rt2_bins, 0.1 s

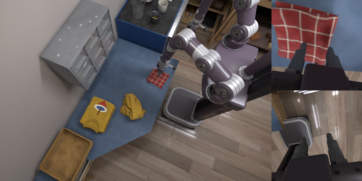R 314 -336 923, 1 0 -100, 0 -100 0, 44. L 411 22 815, 0 1 -100, -11 -99 -1, 46. Base. Camera 369 620 1957, 14 -30 -94, -91 -42 0

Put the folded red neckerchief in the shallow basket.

0 128 128 128 128 128 128 136 128 124 125 128 128 128 130 128 128 128
